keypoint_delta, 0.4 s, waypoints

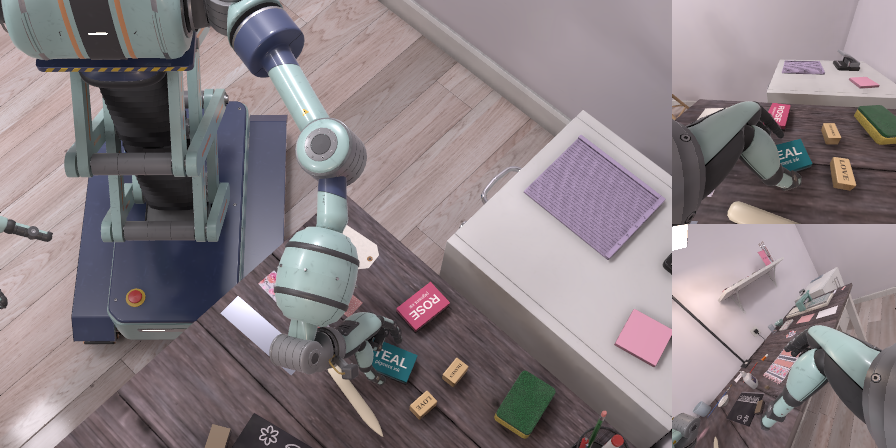R -486 1327 583, 82 38 -42, -46 1 -89, 96, tips 15 -12 123, 21 106 124, 4 106 125, -13 107 122. L 73 1550 512, 48 85 -23, -40 -2 -92, 42, tips 15 -8 125, 15 -85 125, 6 -43 74, -10 -41 66. Camera 1597, -1 90 44, 100 1 0

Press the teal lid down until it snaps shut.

R500500499 L488506489503486482500498473t500500500i500500500m500500500r500500500
